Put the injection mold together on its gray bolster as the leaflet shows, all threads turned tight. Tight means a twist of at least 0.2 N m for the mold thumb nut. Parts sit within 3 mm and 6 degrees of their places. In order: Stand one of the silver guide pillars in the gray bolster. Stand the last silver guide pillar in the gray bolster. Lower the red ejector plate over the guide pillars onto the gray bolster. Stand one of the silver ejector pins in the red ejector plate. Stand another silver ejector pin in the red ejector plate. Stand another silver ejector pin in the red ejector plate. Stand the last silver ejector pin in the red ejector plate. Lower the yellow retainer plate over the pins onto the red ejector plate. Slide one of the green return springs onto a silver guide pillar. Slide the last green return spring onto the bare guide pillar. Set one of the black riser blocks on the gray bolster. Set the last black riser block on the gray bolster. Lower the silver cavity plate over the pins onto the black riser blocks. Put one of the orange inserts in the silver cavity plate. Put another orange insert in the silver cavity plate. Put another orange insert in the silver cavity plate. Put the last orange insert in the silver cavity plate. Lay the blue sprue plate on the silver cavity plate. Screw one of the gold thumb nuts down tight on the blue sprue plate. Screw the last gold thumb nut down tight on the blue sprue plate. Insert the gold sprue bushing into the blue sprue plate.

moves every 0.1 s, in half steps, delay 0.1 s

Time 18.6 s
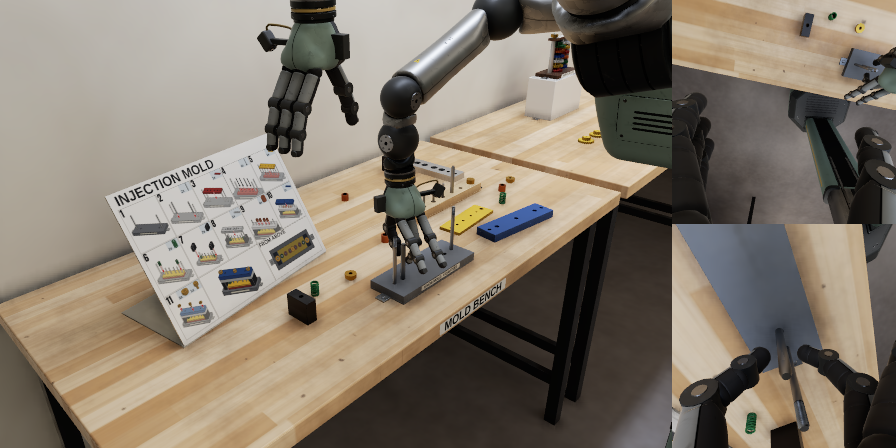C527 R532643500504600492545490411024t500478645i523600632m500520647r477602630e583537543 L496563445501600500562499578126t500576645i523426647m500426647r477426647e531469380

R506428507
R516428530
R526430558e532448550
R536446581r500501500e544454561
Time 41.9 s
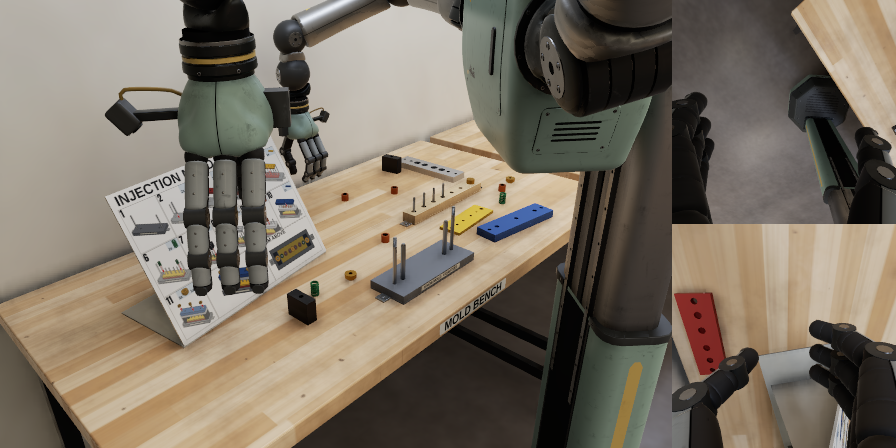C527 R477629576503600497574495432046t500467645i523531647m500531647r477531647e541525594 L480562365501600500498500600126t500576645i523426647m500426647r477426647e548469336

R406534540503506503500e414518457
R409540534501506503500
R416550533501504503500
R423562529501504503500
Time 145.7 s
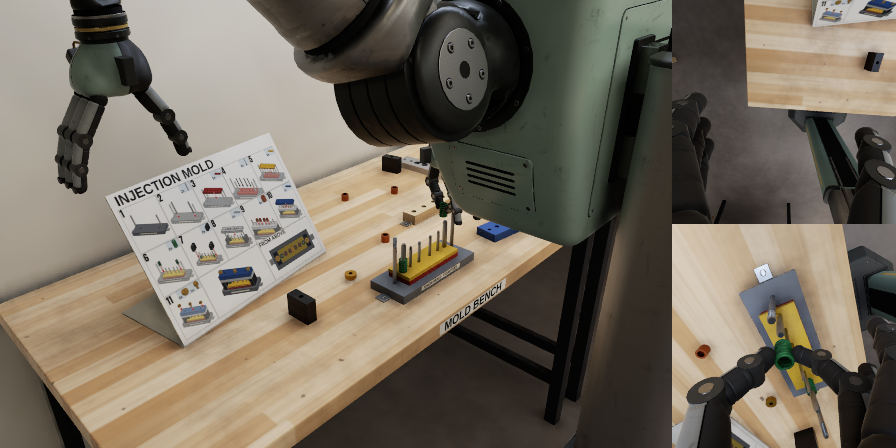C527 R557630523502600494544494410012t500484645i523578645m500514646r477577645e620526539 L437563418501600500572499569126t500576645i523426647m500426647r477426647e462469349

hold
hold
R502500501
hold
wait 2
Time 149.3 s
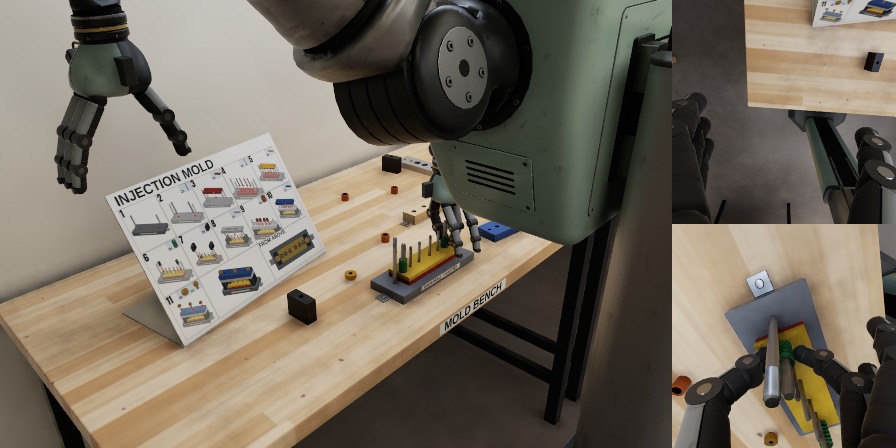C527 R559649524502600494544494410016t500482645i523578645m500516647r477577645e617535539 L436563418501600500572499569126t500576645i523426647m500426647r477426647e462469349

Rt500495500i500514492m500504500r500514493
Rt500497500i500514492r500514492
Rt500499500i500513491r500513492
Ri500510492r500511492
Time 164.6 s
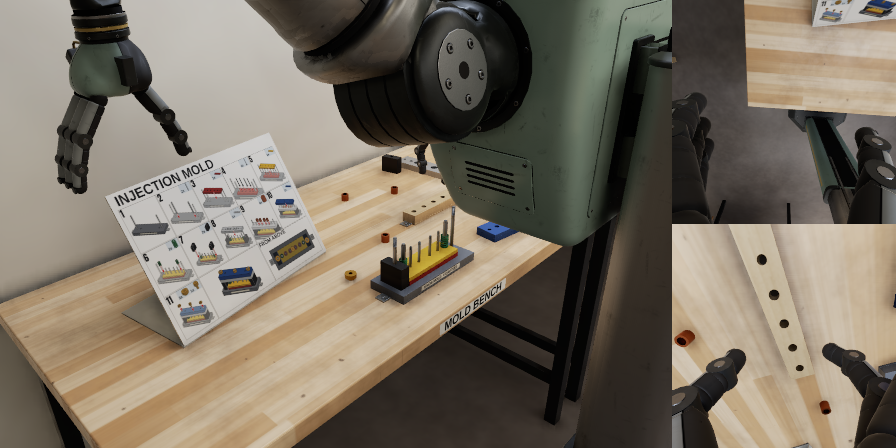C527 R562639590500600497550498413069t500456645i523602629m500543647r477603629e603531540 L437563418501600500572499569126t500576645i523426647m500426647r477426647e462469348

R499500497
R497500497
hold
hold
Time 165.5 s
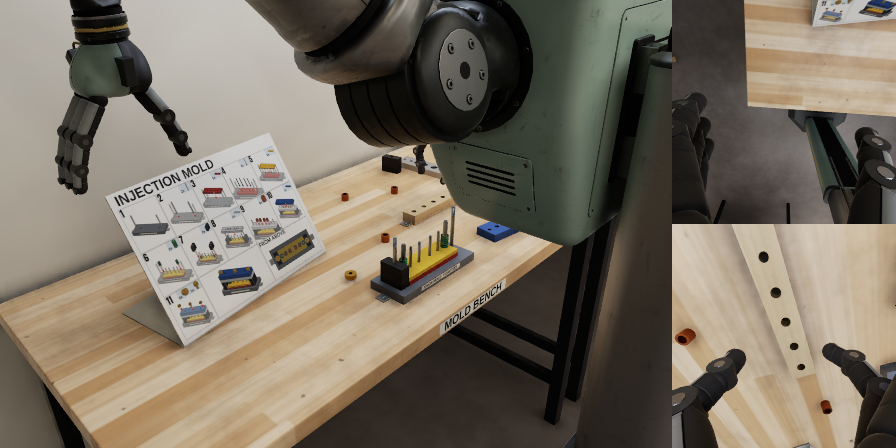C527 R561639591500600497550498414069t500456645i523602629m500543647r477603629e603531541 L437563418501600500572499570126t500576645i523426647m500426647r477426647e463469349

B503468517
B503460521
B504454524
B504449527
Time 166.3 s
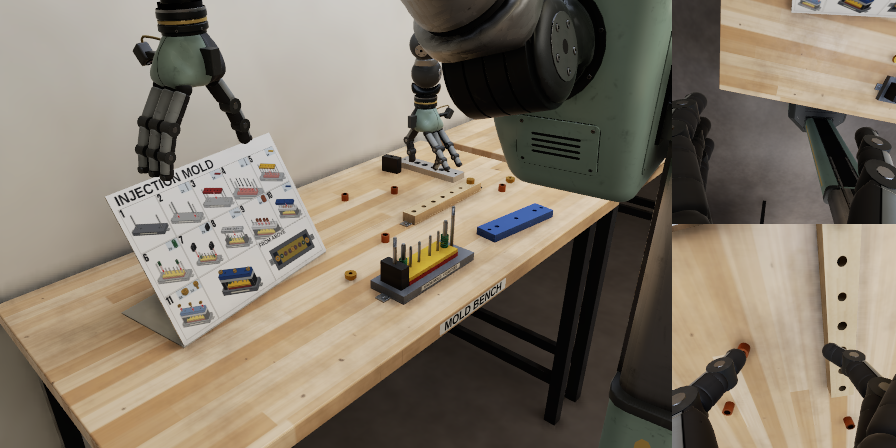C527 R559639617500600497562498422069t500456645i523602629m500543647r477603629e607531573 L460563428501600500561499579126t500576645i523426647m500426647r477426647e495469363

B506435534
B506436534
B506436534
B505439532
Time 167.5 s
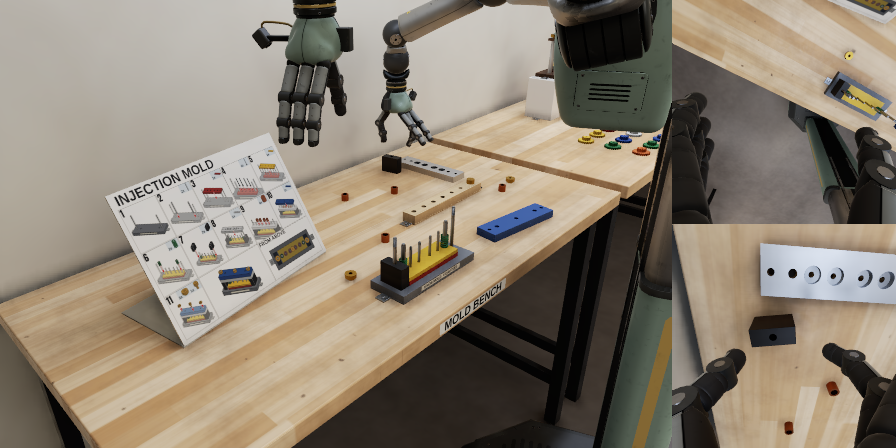C527 R544639663501600497580497440069t500456645i523602629m500543647r477603629e602531633 L497563456501600500539500592126t500576645i523426647m500426647r477426647e547469401

hold
hold
hold
hold
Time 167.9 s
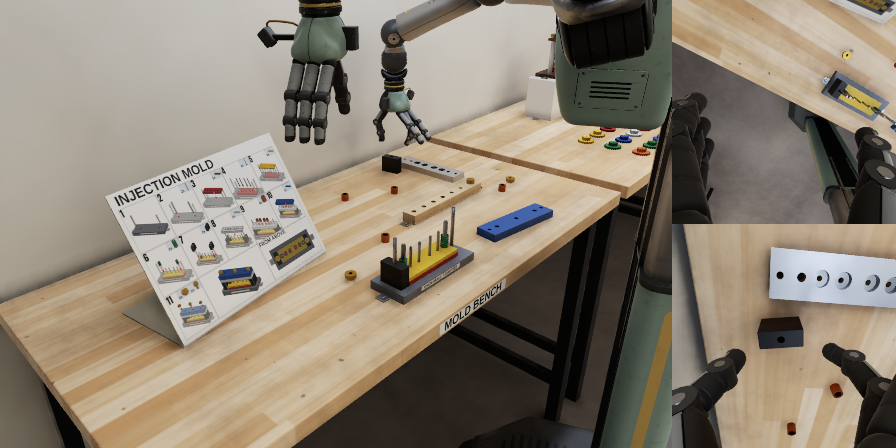C527 R543639664501600497581497441069t500456645i523602629m500543647r477603629e601531635 L498563456501600500538500592126t500576645i523426647m500426647r477426647e549469403

hold
R501514498
R500530496503500499500
R500532494
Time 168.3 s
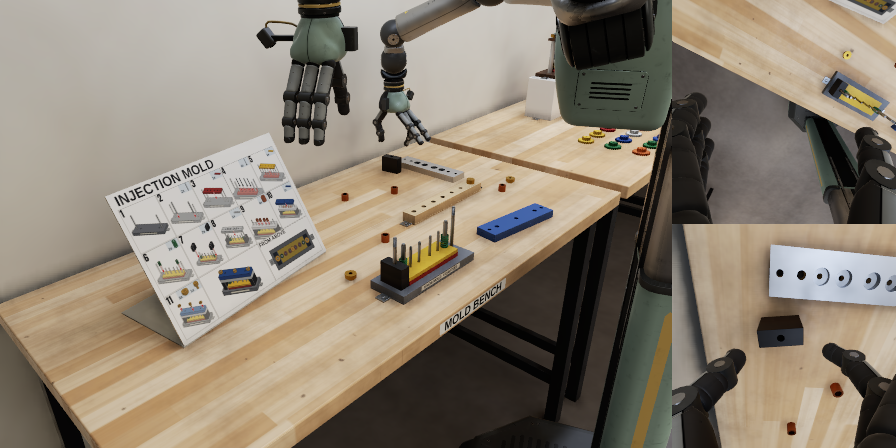C527 R543640664501600497581498441069t500456645i523602629m500543647r477603629e601532635 L498563456501600500538499592126t500576645i523426647m500426647r477426647e549469403

R500526494
R501514496
R503504499
hold
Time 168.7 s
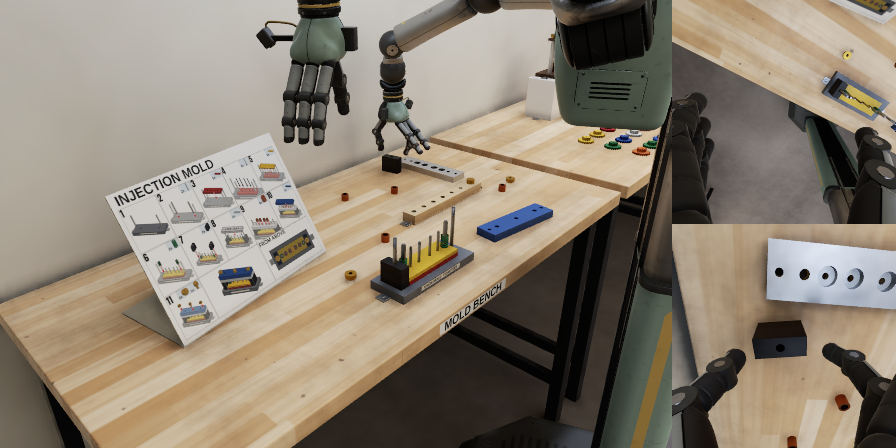C527 R543647663502600498581498441069t500456645i523602629m500543647r477603629e599536633 L498563456501600500538499592126t500576645i523426647m500426647r477426647e549469403

hold
hold
hold
R497502497500502500500
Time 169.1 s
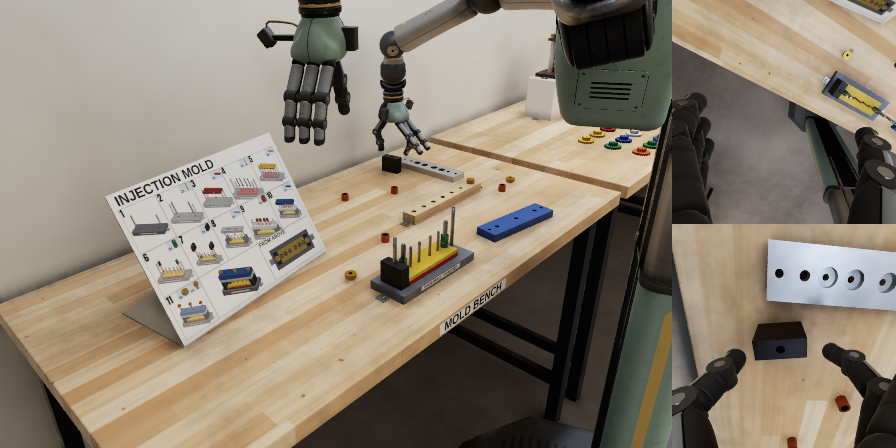C527 R543647663502600498581498441069t500456645i523602629m500543647r477603629e599536633 L498563456501600500538499592126t500576645i523426647m500426647r477426647e549469403

R494508493
R498518495502502501500
R501524498
R503524499
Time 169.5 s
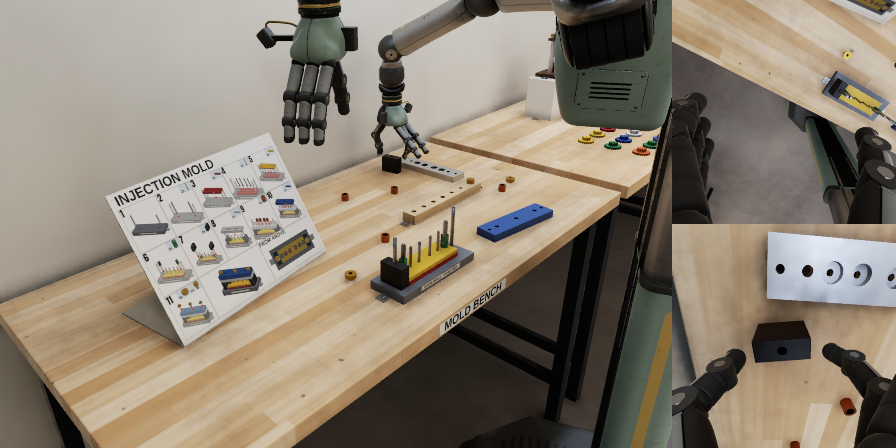C527 R542650663502600499580498440069t500456645i523602629m500543647r477603629e597537633 L498563456501600500538499592126t500576645i523426647m500426647r477426647e549469403

R501518498500500500500
R503508499
hold
hold
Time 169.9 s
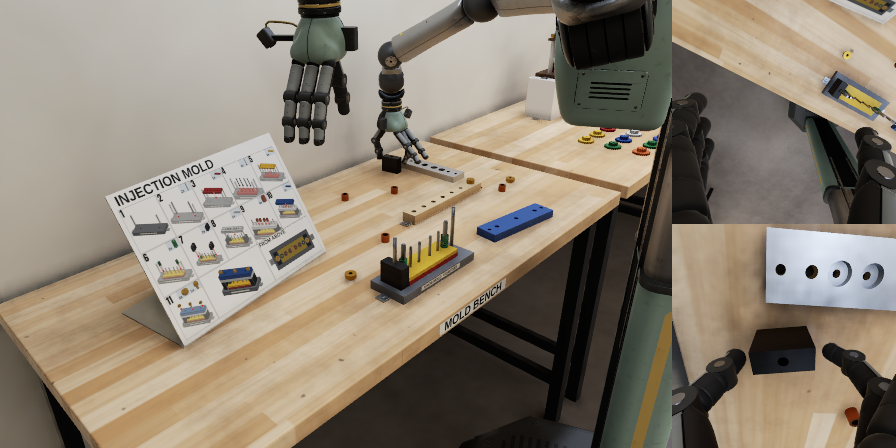C527 R542653663502600499580498440069t500456645i523602629m500543647r477603629e596540631 L498563456501600500538499592126t500576645i523426647m500426647r477426647e549469403

Rt500502500m500498500
Rt500505500m500495500
hold
Rt500505500m500495500
Rt500505500m500495500
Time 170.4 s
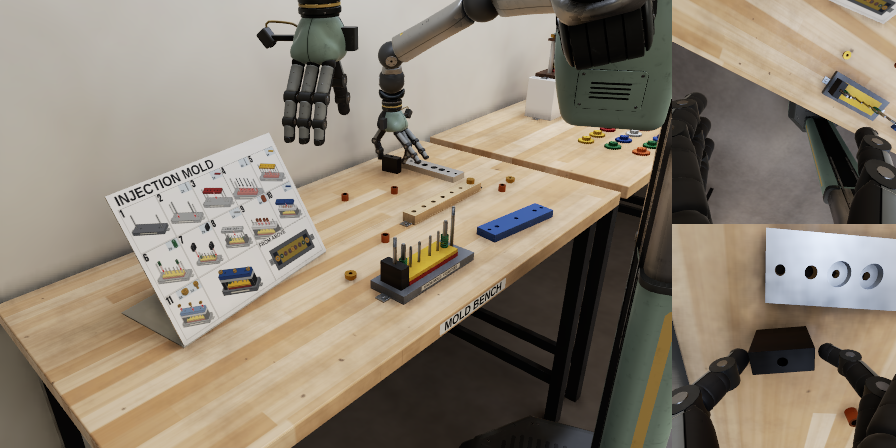C527 R542653663502600499580498440062t500459645i523602629m500539647r477603629e596540631 L498563456501600500538499592126t500576645i523426647m500426647r477426647e549469403

Rt500505500m500495500
Rt500505500m500495500
Rt500499500m500495500
Rt500503500m500495499
Rt500509499i500496503m500486497r500496504
Rt500516497i500494505m500478494r500494505
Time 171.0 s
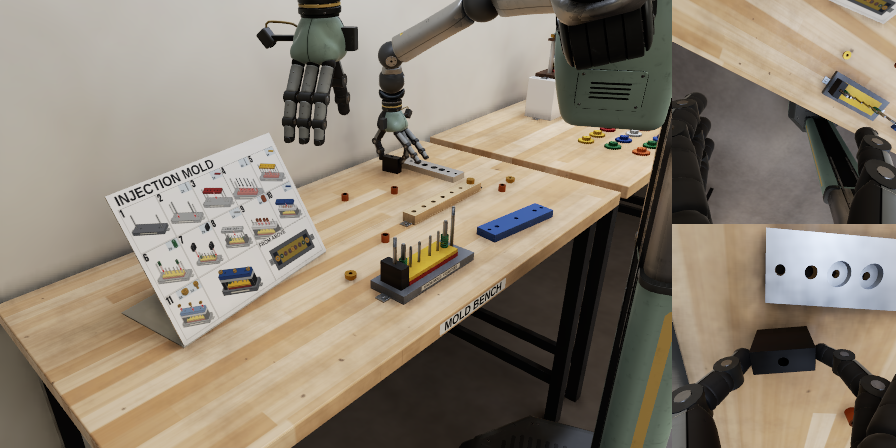C527 R542653663502600499580498440053t500462645i523602629m500534647r477603629e596540631 L498563456501600500538499592126t500576645i523426647m500426647r477426647e549469403

Rt500517496i500494505m500475493r500494505
Rt500518496i500494505m500474493r500494505
Ri500494505r500494505
Ri500493505r500493505
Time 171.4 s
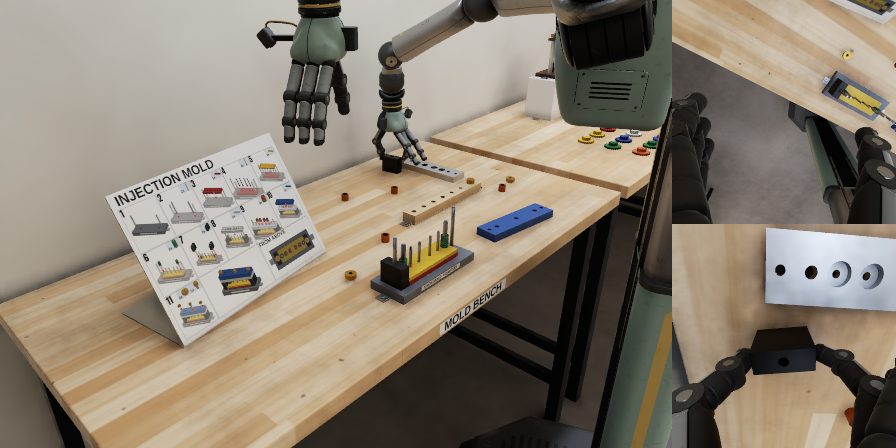C527 R542653663502600499580498440050t500465645i523596635m500532647r477597634e596540631 L498563456501600500538499592126t500576645i523426647m500426647r477426647e549469403

Ri500493504
Ri500494504
Ri500493504r500496503
Ri500493504r500495503
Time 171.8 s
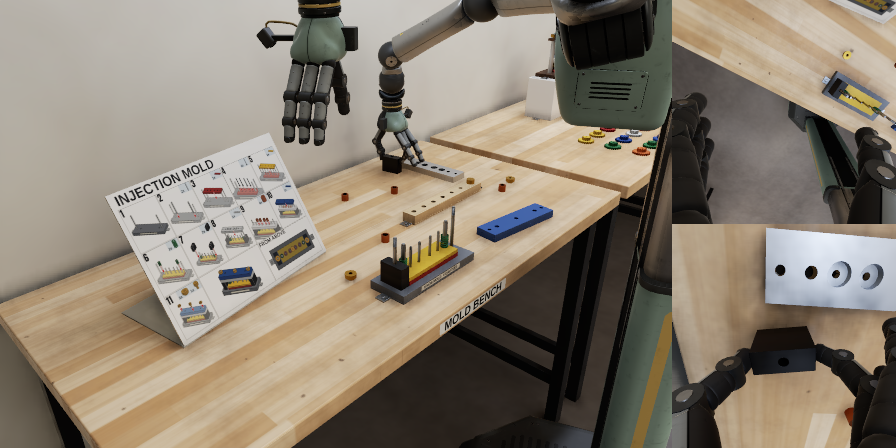C527 R542653663502600499580498440050t500465645i523588640m500532647r477589639e596540631 L498563456501600500538500592126t500576645i523426647m500426647r477426647e549469403

Ri500496502r500497502
R501496496i500497501r500499500
Ri500498501r500499500
Ri500497501
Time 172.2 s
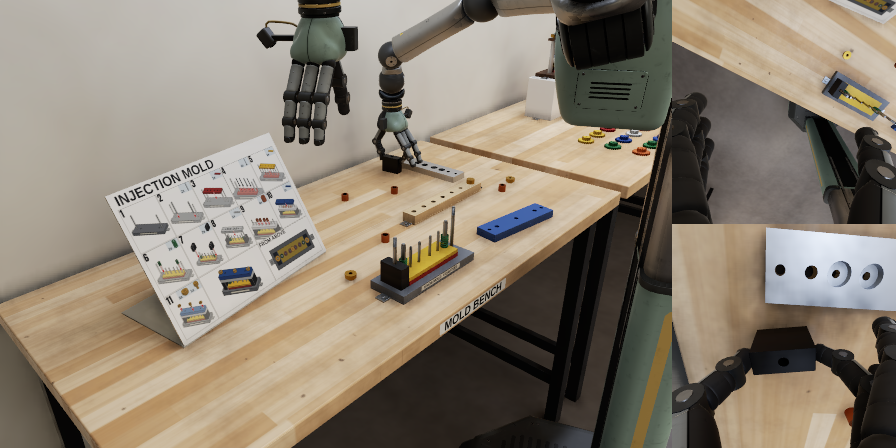C527 R542653663502600499580498440050t500465645i523582644m500532647r477586642e596540631 L498563456501600500538499592126t500576645i523426647m500426647r477426647e549469403

Ri500497501r500496502
hold
R504482495r500496502
R504456489
R508436471
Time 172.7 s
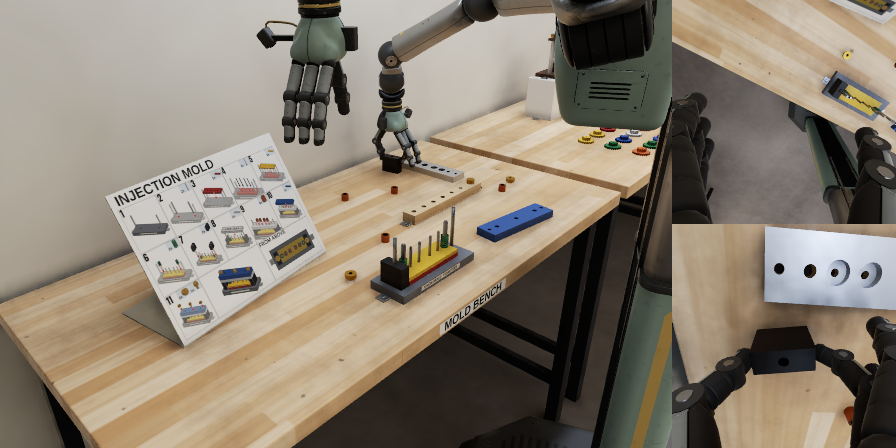C527 R542652663502600499580498440050t500465645i523578645m500532647r477582644e597539632 L498563456501600500538499592126t500576645i523426647m500426647r477426647e549469403

R511428442500502500500r500498501
R516432418
R517442403500502500500
R517454399500504500500e520474508 Le496500505
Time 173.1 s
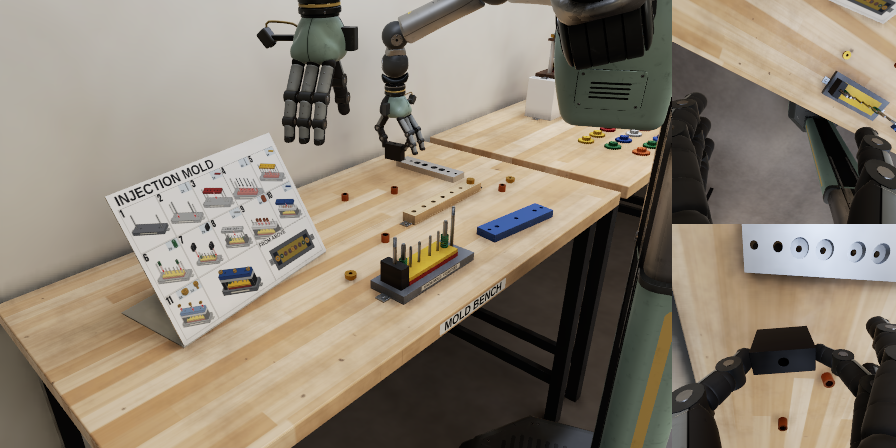C527 R544639651501600499579498439050t500465645i523578645m500532647r477580645e606530637 L498563456501600500538500592126t500576645i523426647m500426647r477426647e549469403

R518464397e510478502
R519468395499504497500
R517470395498504499500
R518470397
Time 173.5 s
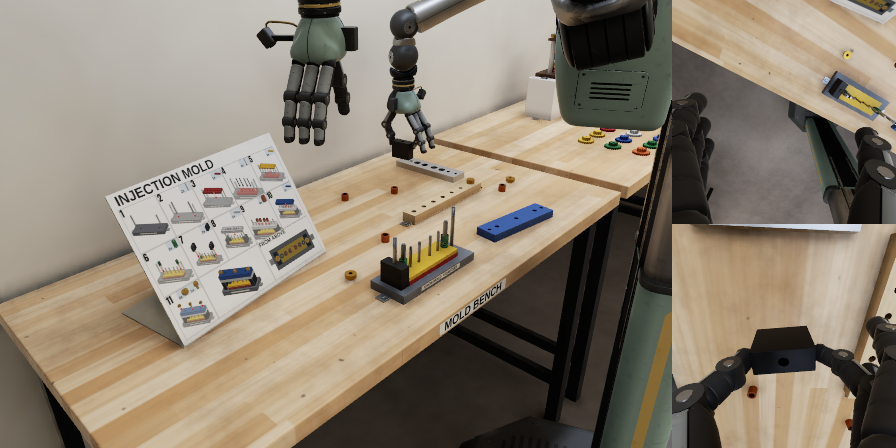C527 R547630629501600499577498436050t500465645i523578645m500532647r477579645e611525639 L498563456501600500538499592126t500576645i523426647m500426647r477426647e549469403

R520470396498504499500
R519470393
R519472395500504500500
R517472395e458482481
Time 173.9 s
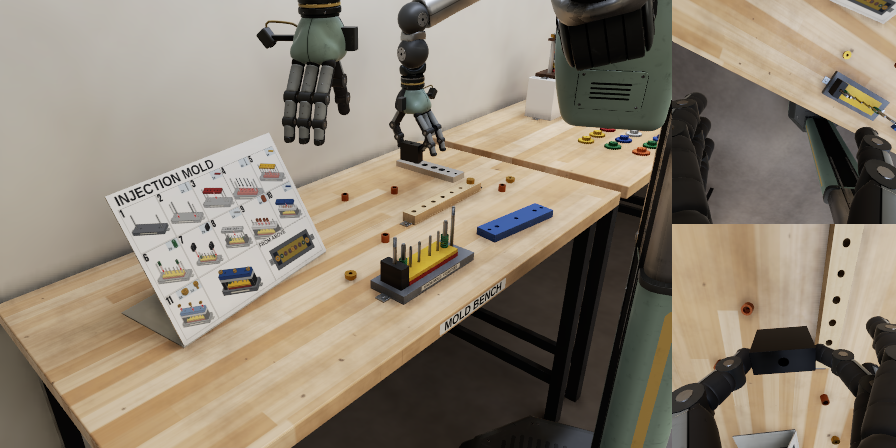C527 R550624606501600499575498434050t500465645i523578645m500532647r477579645e608524638 L498563456501600500538500592126t500576645i523426647m500426647r477426647e549469403

R518472397498504499500e447464470
R518472397e443464466
R520472396500504500500e438472460
R519472395500504500500e432464449
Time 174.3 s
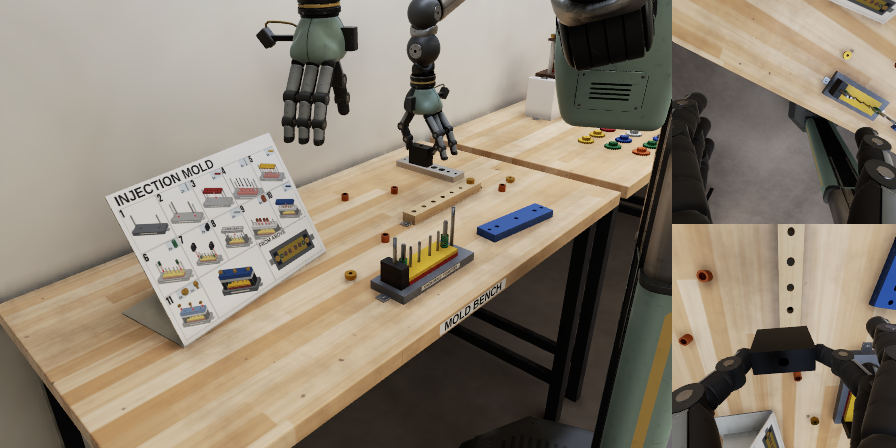C527 R553618582501600499574498432050t500465645i523578645m500532647r477579645e598517632 L498563456501600500538500592126t500576645i523426647m500426647r477426647e549469403

R520472398e436462446
R518470397498504499500
R519472395
R519478393498504499500
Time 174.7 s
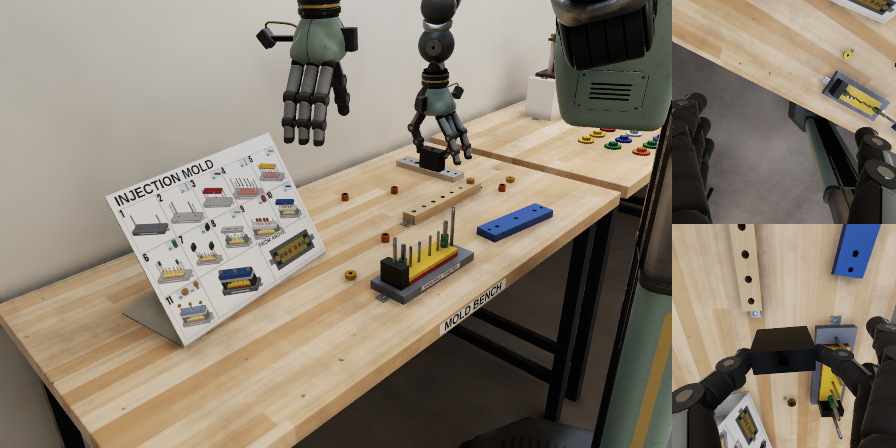C527 R556612559501600499572498430050t500465645i523578645m500532647r477579645e583510621 L498563456501600500538499592126t500576645i523426647m500426647r477426647e549469403

R519484395
R520498398500504500500
R517520403e439514411
R515538426498502499500e454526427
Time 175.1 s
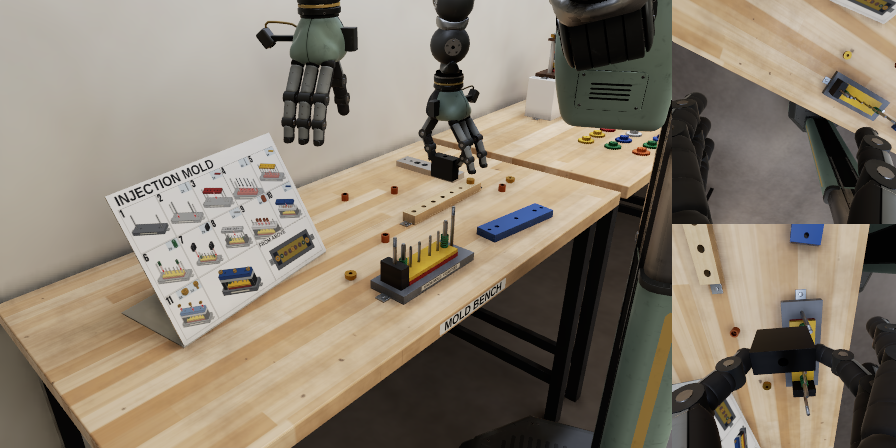C527 R559609536501600499570498428050t500465645i523578645m500532647r477579645e568510603 L498563456501600500538499592126t500576645i523426647m500426647r477426647e549469403

R507546466
R505538493
R505516504
R503502503499500502500
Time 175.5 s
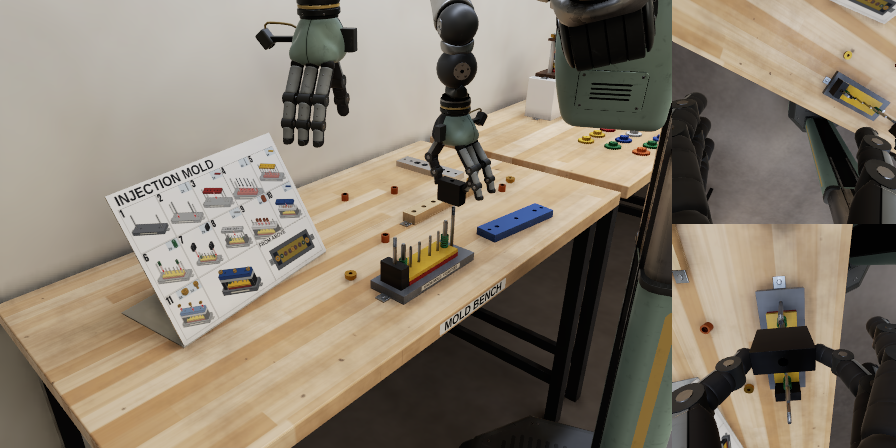C527 R560619525502600498569497428050t500465645i523578645m500532647r477579645e561516593 L498563456501600500538499592126t500576645i523426647m500426647r477426647e549469403

R502498501
hold
R506498502
R508502507497500501500
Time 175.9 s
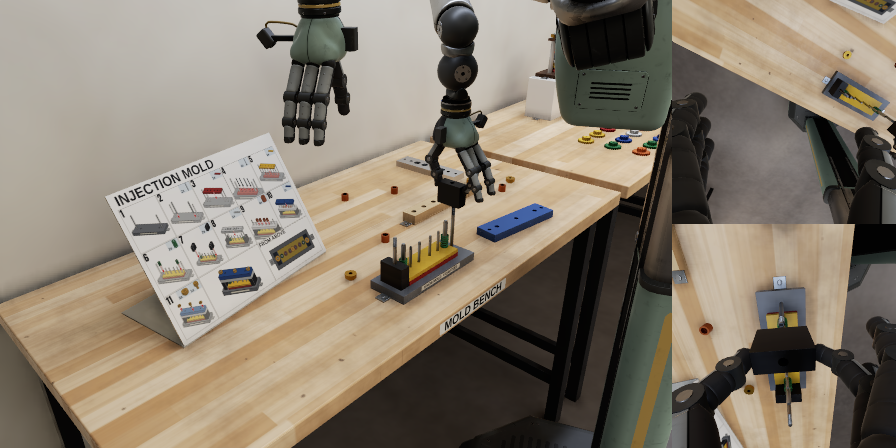C527 R561619526501600498569498428050t500465645i523578645m500532647r477579645e561516593 L498563456501600500538499592126t500576645i523426647m500426647r477426647e549469403

R512504513497500503500
R514504514497500503500
R510502508
R506500502499500502500
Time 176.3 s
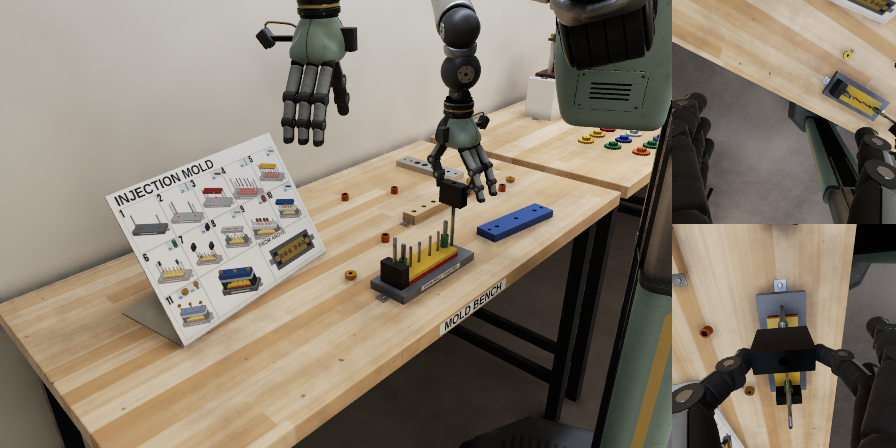C527 R562620527500600496569497428050t500465645i523578645m500532647r477579645e562517596 L498563456501600500538499592126t500576645i523426647m500426647r477426647e549469403

hold
hold
R504498501
hold
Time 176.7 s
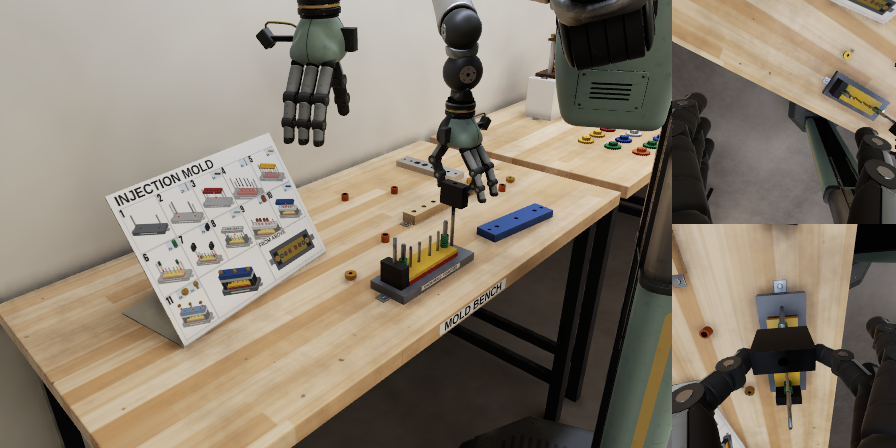C527 R562620527499600496569498428050t500465645i523578645m500532647r477579645e562518596 L498563456501600500538499592126t500576645i523426647m500426647r477426647e549469403

R503498503498500499500
R504500501
R504504501
R504506500
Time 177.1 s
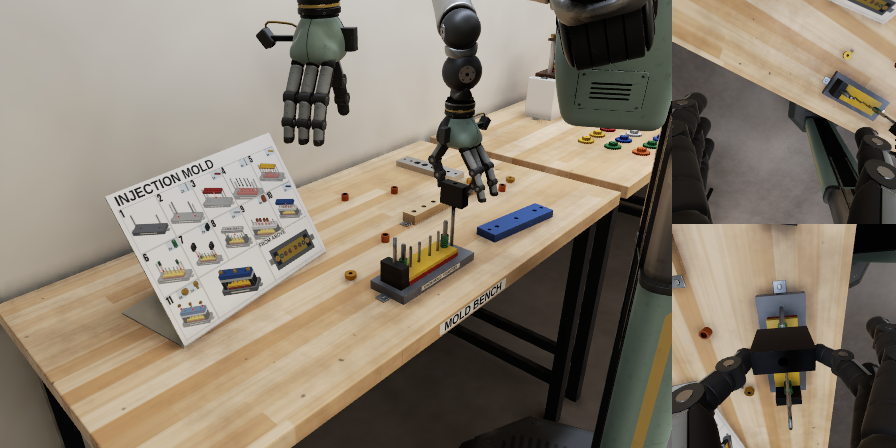C527 R563621528500600495569497428050t500465645i523578645m500532647r477579645e562518597 L498563456501600500538499592126t500576645i523426647m500426647r477426647e549469403

R503508499
R502506501
hold
hold
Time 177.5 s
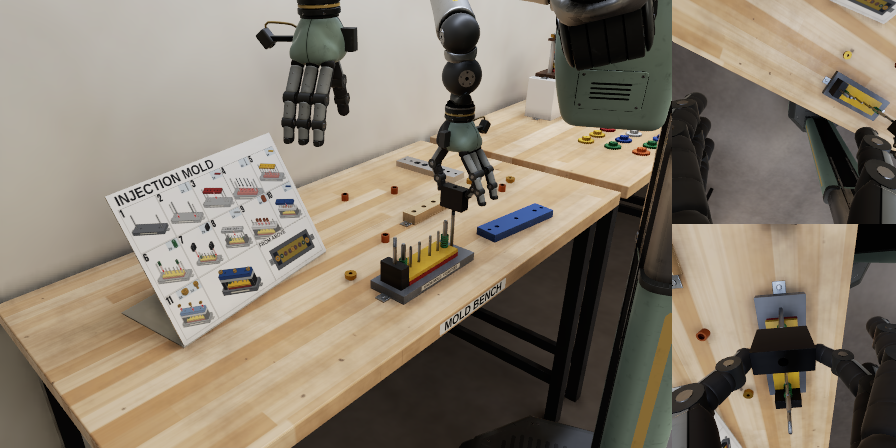C527 R563623528500600496569497428050t500465645i523578645m500532647r477579645e562520597 L498563456501600500538499592126t500576645i523426647m500426647r477426647e549469403

hold
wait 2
R503498503
hold
hold
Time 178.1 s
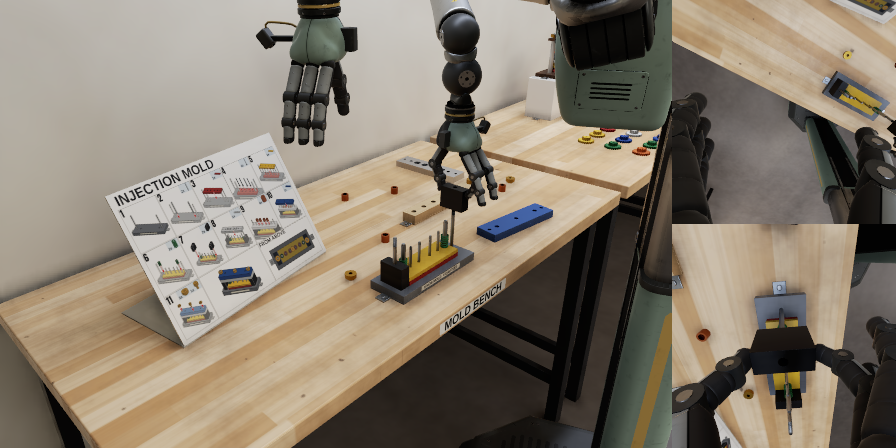C527 R563623528500600496569497428050t500465645i523578645m500532647r477579645e562520597 L498563456501600500538499592126t500576645i523426647m500426647r477426647e549469403

R504498501
hold
R504502501
R504518501
